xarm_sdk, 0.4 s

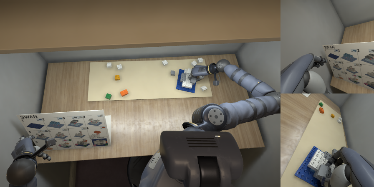R 240 -542 75, -1 -1 -100, 88 48 -1, 15, tips 14 26 124, 15 66 125, 6 45 62, -10 43 56, -22 42 51. L 503 314 340, 0 0 -100, -100 0 0, 96, tips 15 12 123, 21 -106 124, 4 -106 125, -13 -107 122, -28 -104 102. Camera 167 85 1098, 24 -29 -93, -74 -68 2
right.set_servo_cartesian([239.6, -542.4, 75.4, -179.4, 0.5, 118.5])
right.set_gripper_position(131)
right.move_thumb(14.0, 25.8, 124.0)
right.move_index(14.8, 66.3, 125.1)
right.move_middle(6.4, 44.8, 62.4)
right.move_ring(-10.1, 43.4, 55.5)
right.move_little(-22.0, 42.3, 50.6)
left.set_servo_cartesian([502.7, 313.6, 340.2, -180.0, 0.0, -90.0])
left.set_gripper_position(850)
left.move_thumb(15.0, 12.0, 123.1)
left.move_index(21.1, -105.6, 124.2)
left.move_middle(4.0, -106.2, 125.3)
left.move_ring(-12.6, -106.9, 121.5)
left.move_little(-28.2, -104.4, 102.2)

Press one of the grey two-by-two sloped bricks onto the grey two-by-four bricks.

right.set_servo_cartesian([240.1, -541.4, 67.2, -179.3, 0.3, 118.6])
right.set_gripper_position(5)
right.move_thumb(16.7, 46.8, 117.4)
right.move_index(17.9, 46.1, 118.5)
right.move_middle(6.4, 45.0, 63.1)
right.move_ring(-10.2, 43.7, 55.4)
right.move_little(-21.6, 42.3, 50.5)
left.set_servo_cartesian([502.7, 313.9, 340.0, -180.0, 0.0, -90.0])
